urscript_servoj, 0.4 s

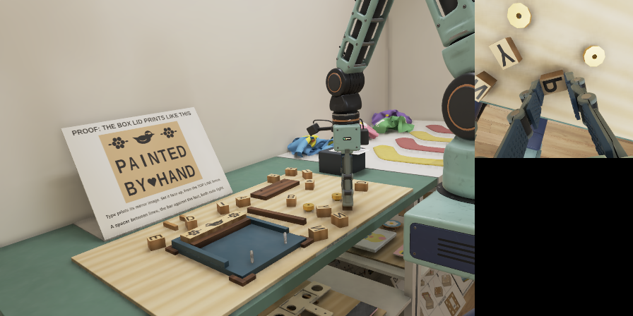R joints 26 19 7 132 -5 28 -48, 357 -117 46, 0 0 -100, 54 -84 0, 33. Torso joints 295. Base. Camera -134 728 379, 70 -68 -22, -71 -70 -8
servoj([0.4553, 0.3399, 0.1228, 2.3098, -0.0861, 0.4962, -0.8356])
rq_move(194)
set_torso([0.295])
set_base([0.000, 0.000, 0.0000])

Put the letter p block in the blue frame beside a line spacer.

servoj([0.4609, 0.2951, 0.1299, 2.3056, -0.0733, 0.5438, -0.8412])
rq_move(207)
set_base([0.000, 0.000, -0.0001])
